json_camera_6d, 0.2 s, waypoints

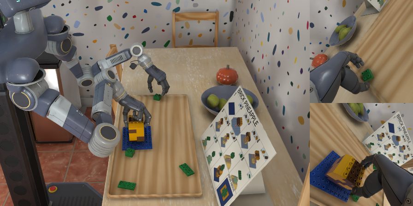R -78 88 1524, 3 94 34, 100 -5 4, 61, tips 15 8 124, 24 84 125, 6 84 125, -10 43 56, -22 42 51. L 13 -58 1849, 2 84 54, -91 -21 36, 51, tips 15 -14 124, 24 -79 125, 6 -79 125, -10 -40 66, -21 -39 60. Base. Camera 1734, -2 -84 -54
{"right": {"position": [-0.078, 0.088, 1.524], "rotation": [-0.057, -0.338, 0.939, 0.998, -0.048, 0.044], "gripper": 0.061, "thumb": [0.015, 0.008, 0.124], "index": [0.024, 0.084, 0.125], "middle": [0.006, 0.084, 0.125], "ring": [-0.010, 0.043, 0.056], "little": [-0.022, 0.042, 0.051]}, "left": {"position": [0.013, -0.058, 1.849], "rotation": [-0.413, 0.497, -0.763, -0.911, -0.207, 0.358], "gripper": 0.051, "thumb": [0.015, -0.014, 0.124], "index": [0.024, -0.079, 0.125], "middle": [0.006, -0.079, 0.125], "ring": [-0.010, -0.040, 0.066], "little": [-0.021, -0.039, 0.060]}, "base": [0.000, 0.000, 0.000]}

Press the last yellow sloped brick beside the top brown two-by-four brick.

{"right": {"position": [-0.078, 0.072, 1.513], "rotation": [-0.061, -0.337, 0.940, 0.998, -0.049, 0.048], "gripper": 0.066, "thumb": [0.015, 0.005, 0.124], "index": [0.024, 0.087, 0.125], "middle": [0.006, 0.087, 0.125], "ring": [-0.010, 0.043, 0.056], "little": [-0.022, 0.042, 0.051]}, "left": {"position": [0.013, -0.058, 1.849], "rotation": [-0.413, 0.497, -0.763, -0.910, -0.207, 0.358], "gripper": 0.050, "thumb": [0.015, -0.013, 0.124], "index": [0.024, -0.080, 0.125], "middle": [0.006, -0.079, 0.125], "ring": [-0.010, -0.040, 0.067], "little": [-0.021, -0.039, 0.060]}, "base": [0.000, 0.000, 0.000]}
